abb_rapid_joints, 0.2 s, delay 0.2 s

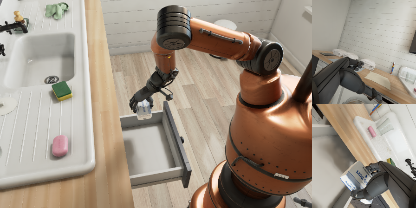R joints 30 50 -54 129 142 52 -152, 185 -532 953, -9 -2 -100, 73 -69 -5, 57, tips 12 6 104, 18 76 106, 3 76 105, -10 75 102. L joints 21 48 -7 136 112 82 -129, 406 88 1128, 18 -95 -25, -95 -10 -29, 81, tips 13 10 103, 18 -89 104, 3 -89 105, -11 -90 102. Torso joints 291. Camera 822 -82 1769, -60 -36 -71, -54 84 2
T_ROB_R: MoveAbsJ [29.6,49.8,-54.1,129.2,142.1,52.2,-151.6], vmax, fine, tool0;
T_ROB_R: g_MoveTo 56.8;
T_ROB_R: Set_thumb [12.4,6.3,104.3];
T_ROB_R: Set_index [17.7,75.9,105.6];
T_ROB_R: Set_middle [3.1,75.6,105.1];
T_ROB_R: Set_ring [-10.3,75.4,102.0];
T_ROB_L: MoveAbsJ [21.2,48.2,-7.2,136.2,112.0,81.6,-129.2], vmax, fine, tool0;
T_ROB_L: g_MoveTo 80.6;
T_ROB_L: Set_thumb [12.6,10.3,103.3];
T_ROB_L: Set_index [17.8,-89.0,104.3];
T_ROB_L: Set_middle [3.3,-89.5,105.3];
T_ROB_L: Set_ring [-10.6,-90.1,102.1];
Set_torso [291.2];

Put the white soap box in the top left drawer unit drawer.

T_ROB_R: MoveAbsJ [38.1,58.9,-49.8,131.1,144.3,65.1,-154.4], vmax, fine, tool0;
T_ROB_R: g_MoveTo 42.2;
T_ROB_R: Set_thumb [12.0,23.7,102.6];
T_ROB_R: Set_index [17.7,69.4,106.3];
T_ROB_R: Set_middle [3.3,68.5,104.4];
T_ROB_R: Set_ring [-10.6,72.0,102.1];
T_ROB_L: MoveAbsJ [21.2,48.2,-7.3,136.2,111.9,81.6,-129.2], vmax, fine, tool0;
